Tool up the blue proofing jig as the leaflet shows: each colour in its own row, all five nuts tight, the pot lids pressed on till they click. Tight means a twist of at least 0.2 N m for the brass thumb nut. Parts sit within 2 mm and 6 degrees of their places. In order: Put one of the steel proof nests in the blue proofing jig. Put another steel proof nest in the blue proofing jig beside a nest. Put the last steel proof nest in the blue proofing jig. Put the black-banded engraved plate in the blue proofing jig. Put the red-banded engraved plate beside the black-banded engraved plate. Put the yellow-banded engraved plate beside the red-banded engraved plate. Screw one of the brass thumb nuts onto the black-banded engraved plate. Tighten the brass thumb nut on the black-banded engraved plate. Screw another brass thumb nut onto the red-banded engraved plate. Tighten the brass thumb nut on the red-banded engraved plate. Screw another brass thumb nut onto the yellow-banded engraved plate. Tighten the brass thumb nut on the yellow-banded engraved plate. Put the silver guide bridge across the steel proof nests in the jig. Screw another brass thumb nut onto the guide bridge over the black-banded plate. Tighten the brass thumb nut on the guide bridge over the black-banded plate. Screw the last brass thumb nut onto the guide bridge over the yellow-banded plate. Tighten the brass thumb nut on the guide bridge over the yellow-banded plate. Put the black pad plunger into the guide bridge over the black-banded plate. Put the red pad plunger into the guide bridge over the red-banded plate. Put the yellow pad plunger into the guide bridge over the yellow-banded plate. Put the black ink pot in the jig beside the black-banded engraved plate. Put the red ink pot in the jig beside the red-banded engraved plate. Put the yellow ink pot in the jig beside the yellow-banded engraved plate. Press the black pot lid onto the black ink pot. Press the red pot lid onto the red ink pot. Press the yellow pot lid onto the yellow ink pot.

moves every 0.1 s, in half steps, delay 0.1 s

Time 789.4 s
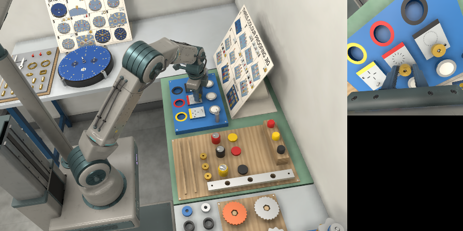C549 R493754486499600500530500595033e458644423

R500498498500442500500
R500500500500478500500
hold
R500500500
R500500500500506500467
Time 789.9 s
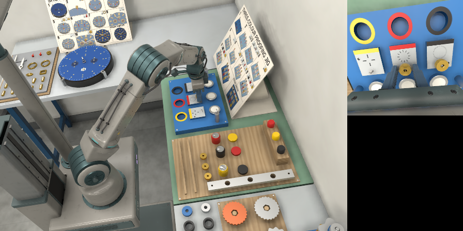C549 R493754486499600500495500600033e462646420

R500500500500538500500
R500500500500576500500
R500500500500604500500
R500500500500618500500
R500500500500624500500
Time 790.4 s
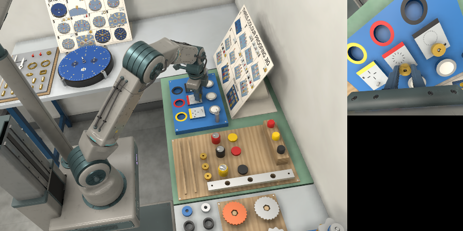C549 R493754486499600500549501587025e459644423

R500500500500624500500
R500500500500624500500
R500500500500624500500
R500500500500624500500e463496531
R500500500500624500500
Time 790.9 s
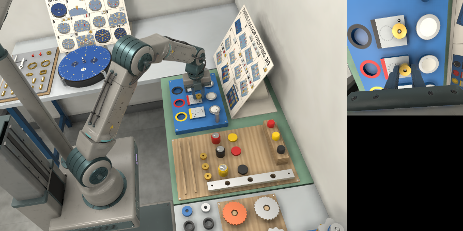C549 R493754486500600500600500494025e451642430

R500500500500624500500
R500500500500624500500
R500500500500624500500
R500500500500624502500
R500500500500624502500
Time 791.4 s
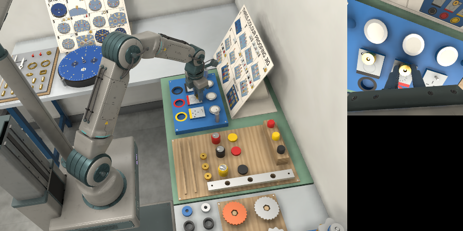C549 R493754486500600500538500408025e442642437

R500500498500624500500
R500502498498624500500
R500502498498624500500
R500502498498626500500
R500502498498624500500e465516534
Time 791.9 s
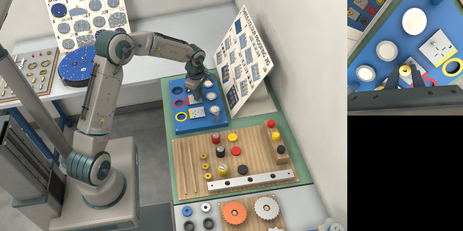C549 R493754486500600500434500425025e435644444

R500502498500612500500
R500502498500596500500
R500500498500558500500
R500500498500516500510
R500500498498466500508
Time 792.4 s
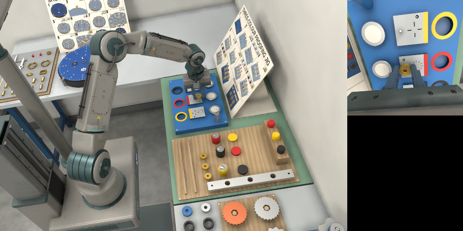C549 R493754486500600500400500494031e429647450

R500500500500424500500
R500500500500396500500
R500500498500382500500
R500500500500376500500
R500500502500376500500
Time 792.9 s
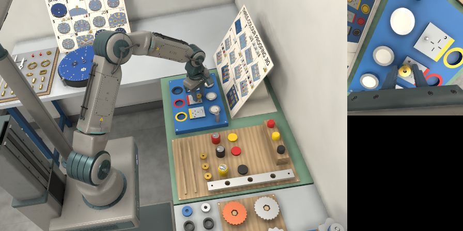C549 R493754486500600499434500425033e433644445

R500498500500376500500
R500500500500376500500e525494477
R500500500500376500500
R500500500500376500500
R500498500500376500500
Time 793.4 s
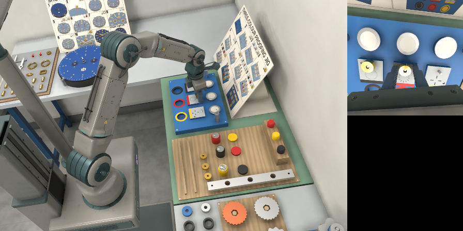C549 R493754486500600500538500408033e441643439

R500498498500376500500
R500500500500376500500
R500500500500376500500
R500500500500376500500
R500500500500376500500
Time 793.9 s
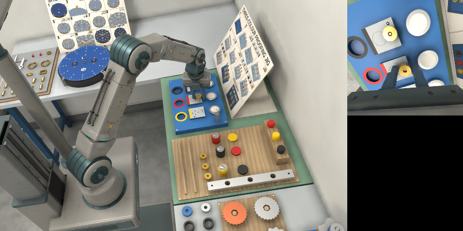C549 R493754486500600500600500494033e449642431

R500500500500376500500
R500500500500376500500
R500500498500376500500
R500500498500378500500e527508477
R500500500500388500500
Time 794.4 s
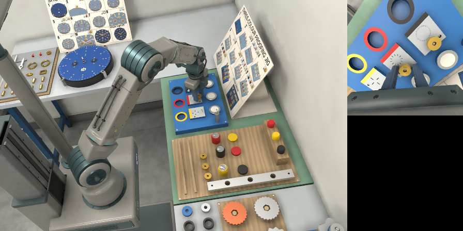C549 R493754486500600500549501587033e457644424

R498498500502404500500
R500500500502442500500
R500500498500478500500
hold
hold
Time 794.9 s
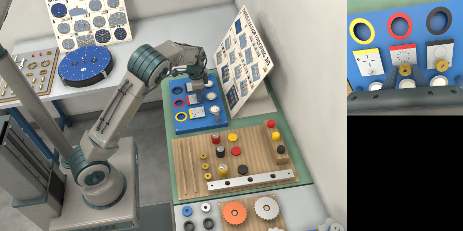C549 R493754486499600500494500600033e462646420

R502500498500538500467
R500500500500578500500
R500500500500606500500
R500500500500618500500
R500500500500624500500
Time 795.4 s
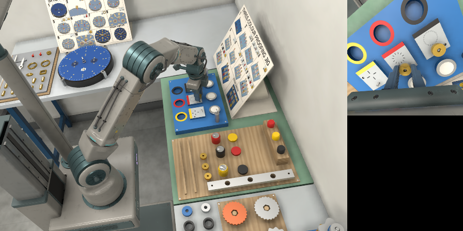C549 R493754486500600500549500587026e459644423

R500500500500626500500
R500500500500624502500
R500500500500624502500
R500500500500624502500
R500500500500624502500e465500532
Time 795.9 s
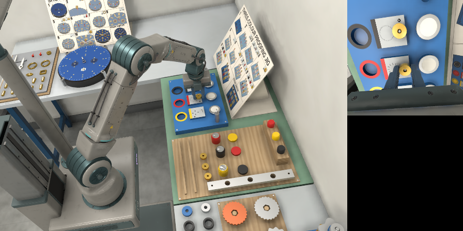C549 R493754486500600500600500494026e451642430

R500500500500624502500
R500500500498624502500
R500500500500624500500
R500500500500624500500
R500500500500624500500
